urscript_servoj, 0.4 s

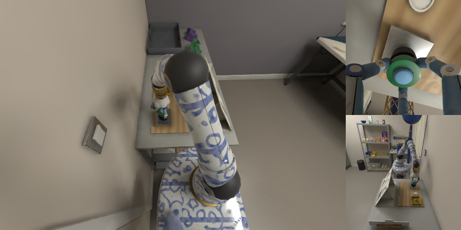R joints -36 33 -10 106 9 41 117, 460 215 92, 0 1 -100, -11 -99 -1, 51, tips 0 -32 146, 29 17 146, -30 16 146. Torso joints 582. Base. Head 0 57. Camera 10 151 753, 54 0 -84, 0 -100 0
servoj([-0.6337, 0.5844, -0.1833, 1.8532, 0.1622, 0.7136, 2.0400])
rq_move(164)
set_thumb([0.000, -0.032, 0.146])
set_index([0.029, 0.017, 0.146])
set_middle([-0.030, 0.016, 0.146])
set_torso([0.582])
set_base([0.000, 0.000, 0.0000])
set_head([-0.0004, 0.9994])

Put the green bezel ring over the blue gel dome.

servoj([-0.8053, 0.6127, -0.4050, 1.8572, 0.3494, 0.7344, 2.7531])
rq_move(190)
set_thumb([0.000, -0.011, 0.138])
set_index([-0.001, 0.003, 0.131])
set_middle([-0.001, 0.001, 0.132])
set_base([0.000, 0.000, -0.0002])
set_head([-0.0005, 0.9983])
